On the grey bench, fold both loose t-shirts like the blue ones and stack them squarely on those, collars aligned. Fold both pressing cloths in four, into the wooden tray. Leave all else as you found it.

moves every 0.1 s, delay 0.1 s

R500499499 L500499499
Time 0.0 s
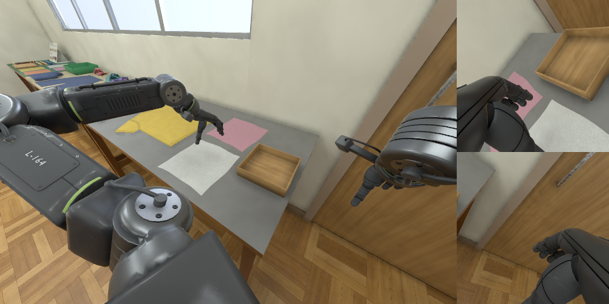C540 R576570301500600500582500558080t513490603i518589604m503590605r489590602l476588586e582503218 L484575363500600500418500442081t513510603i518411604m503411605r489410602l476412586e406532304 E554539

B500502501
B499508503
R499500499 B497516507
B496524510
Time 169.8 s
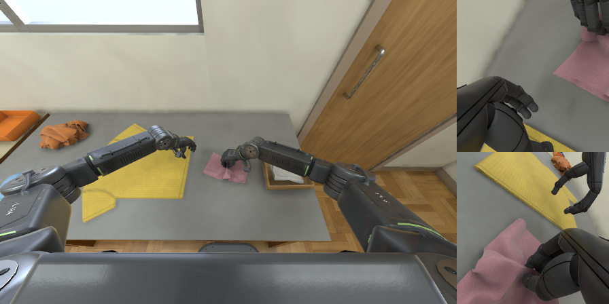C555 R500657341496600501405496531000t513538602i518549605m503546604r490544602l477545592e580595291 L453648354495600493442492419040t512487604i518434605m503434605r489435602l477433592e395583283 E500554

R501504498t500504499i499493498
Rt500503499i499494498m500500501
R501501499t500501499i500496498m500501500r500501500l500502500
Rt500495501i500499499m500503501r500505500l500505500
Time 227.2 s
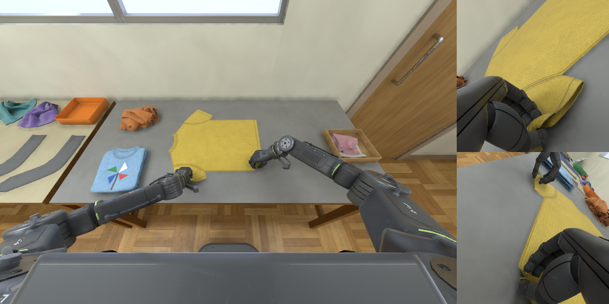C554 R535663344495600501401495509009t513530603i517551604m504553604r489550602l476552592e593593284 L455663327500600506499506400013t513472604i518447605m503446605r490448602l477447592e393599262 E500554

R497501499500500501500m500497500 L499501503t501487496i500505498m500503499r500502500
Ri500496499m500498500l501498500 L500501502501500500500t501487496i500505499
R498501499t501506498i500496499m500498500r500498500l501498500 L500500501
Ri500495499m500498500l500498500 L500500500i499503499r500501500l500501500
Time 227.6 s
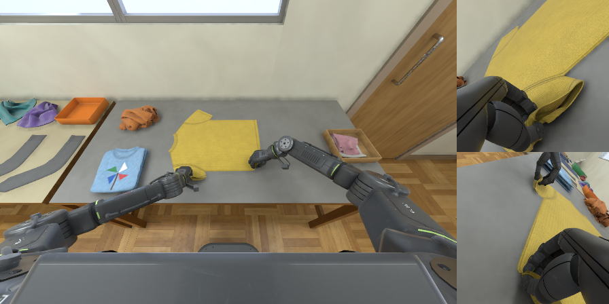C555 R534663344494600501401494509002t513535602i518549604m504550604r489549602l477550592e593594283 L455663328500600506499506400001t513463601i518451604m504449604r490450602l477448592e393599262 E500554

Rt501507498r500498500 Lm500501500
Rl500499500 Li500504499r500501500l500502500
Rt501508497i499495498m500498499r500498500l500499500 Lt501495498r500501500
Rm500497499l500498500 Lm500501500
Lr500501500
Rt501508497i500494498
Lm500501500
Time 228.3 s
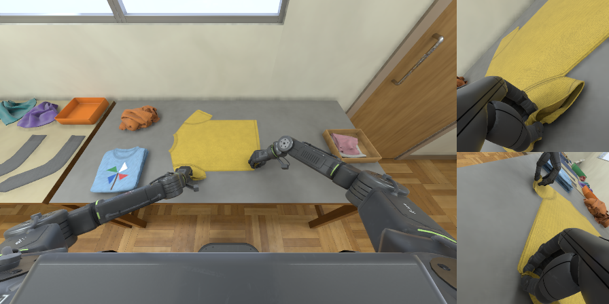C555 R534663344493600501401493509001t513535602i518549604m503549604r489546602l477547592e593594283 L455663328501600507499507400000t513463602i517451604m504450604r490453602l477451592e393599262 E500554

hold
R501501499500500500500 Lt501494498
Li499504499
Lm500501500r500501500l500501500
Li500505499
R500500498 L500499499
R500498498 L500498499m500502500
R500496499 L500496499t501493498r500501500
R501494499 L500494499501500500500i499505498l500501500
R500492499 L500492499i499506498
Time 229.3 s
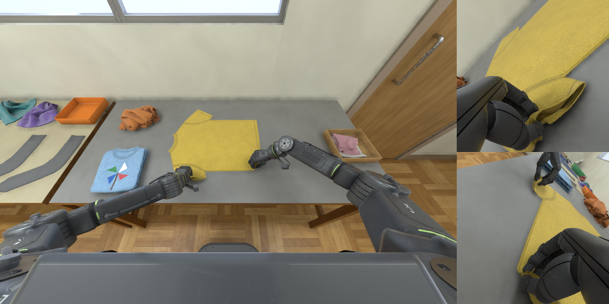C555 R534662343493600501401493510001t513535602i518549605m503549604r489546602l477547592e593593283 L455662328500600506499506400000t513462602i518451605m504451604r490453602l477452592e393599261 E500554

R500491499 L500491499t501493497i499507498m500502499r500501500
R500491499 L500491500l500501500
R500492499 L500492500r500501500
R500494499
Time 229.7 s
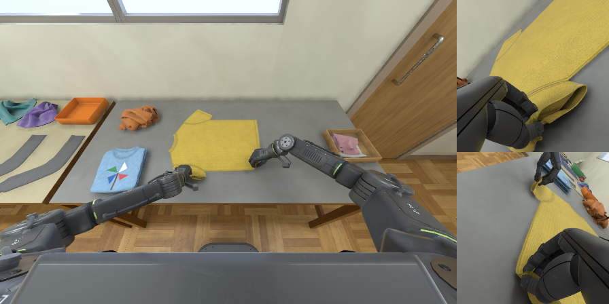C555 R534660343494600501401493509001t513535602i518549605m503549604r489546602l477547592e594592283 L455660328501600507499507400000t513462602i517451605m503452604r490454602l477453592e392598261 E500554

L500497499
hold
Lt501492497
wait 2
R500500497 L500500497
R500500495 L500500495l500501500
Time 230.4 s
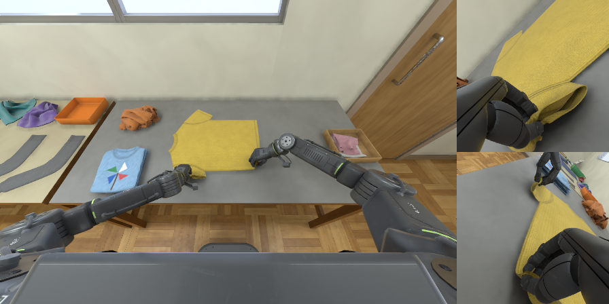C555 R534659343493600501401493509001t513535602i518549605m503549604r489546602l477547592e595592283 L455659328500600507499507400000t513462602i517451605m503452604r490455602l477453592e392598262 E500554

R501500492 L500500492
R501500490 L500500490
R500500489 L500500489
R500500488 L500500488
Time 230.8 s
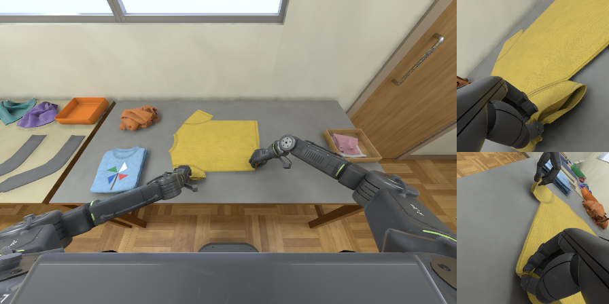C555 R534659341494600501401493510001t513535602i518549605m503549604r489546602l477547592e596592281 L454659326500600507499507400000t513462602i517451605m503452604r490455602l477454592e391598260 E500554

R500500487 L500500487
R501500486 L500500486e497498497
R500500485 L500500485
R500501484 L500501485
